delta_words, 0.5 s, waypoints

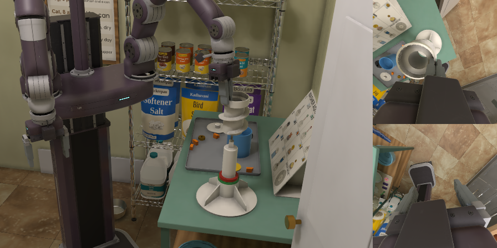R -386 695 1120, 0 100 0, -84 0 -55, 94. L 144 563 1277, 12 98 -13, -72 0 -70, 6. Base. Camera 968, 1 46 89, 100 -3 0

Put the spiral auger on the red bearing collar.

R right 0 L right 1 down 122 away 1 tipaway 0 close 5 B500500500
